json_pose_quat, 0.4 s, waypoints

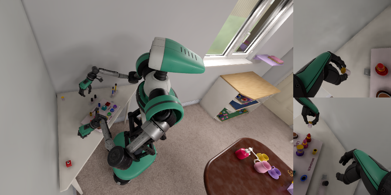R 470 -272 143, 0 1 -100, 77 64 0, 32, tips 15 23 124, 23 70 125, 6 70 126, -10 40 66, -22 39 59. L 443 55 57, 3 1 -100, -98 -17 -3, 17, tips 15 -29 125, 24 -61 126, 7 -60 126, -10 -40 65, -21 -39 59. Base. Camera 292 571 1019, -28 -66 -70, -96 16 23
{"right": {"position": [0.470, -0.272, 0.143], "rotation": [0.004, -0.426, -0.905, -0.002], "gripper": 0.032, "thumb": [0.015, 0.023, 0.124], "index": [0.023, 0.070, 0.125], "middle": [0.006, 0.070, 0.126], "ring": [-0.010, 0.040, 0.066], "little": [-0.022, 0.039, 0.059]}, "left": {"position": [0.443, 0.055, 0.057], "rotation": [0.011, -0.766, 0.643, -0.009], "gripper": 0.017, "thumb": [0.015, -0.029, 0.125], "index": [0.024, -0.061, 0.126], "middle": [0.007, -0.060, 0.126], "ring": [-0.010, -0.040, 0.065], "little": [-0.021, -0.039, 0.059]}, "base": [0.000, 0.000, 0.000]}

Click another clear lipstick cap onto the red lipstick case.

{"right": {"position": [0.471, -0.273, 0.143], "rotation": [0.002, -0.425, -0.905, -0.002]}, "left": {"position": [0.426, -0.016, 0.103], "rotation": [0.011, -0.800, 0.600, -0.009], "gripper": 0.002, "thumb": [0.016, -0.035, 0.123], "index": [0.024, -0.059, 0.124], "middle": [0.007, -0.056, 0.124], "ring": [-0.010, -0.041, 0.061], "little": [-0.021, -0.040, 0.055]}}
